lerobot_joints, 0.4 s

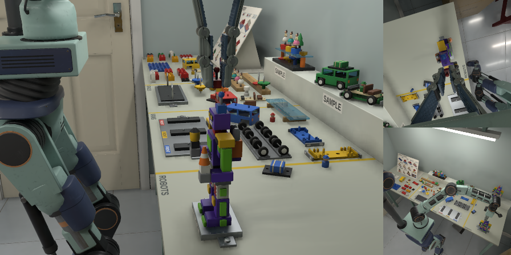R joints 36 53 -45 65 35 76 13, 348 -530 233, -1 1 -100, -100 0 1, 12. Torso joints 403. Base. Camera 229 -1120 349, 13 94 -32, 99 -14 -1
{"j1.pos": 36.4, "j2.pos": 53.0, "j3.pos": -45.0, "j4.pos": 64.6, "j5.pos": 35.1, "j6.pos": 76.2, "j7.pos": 12.6, "grip.pos": 9, "t1.pos": 402.6, "forward.pos": 0.0, "left.pos": 0.0, "turn_left.pos": 0.0}

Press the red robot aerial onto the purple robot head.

{"j1.pos": 37.5, "j2.pos": 54.6, "j3.pos": -44.1, "j4.pos": 64.2, "j5.pos": 36.1, "j6.pos": 74.1, "j7.pos": 12.3, "grip.pos": 0, "t1.pos": 402.5, "forward.pos": 0.1, "left.pos": 0.1, "turn_left.pos": 0.0}
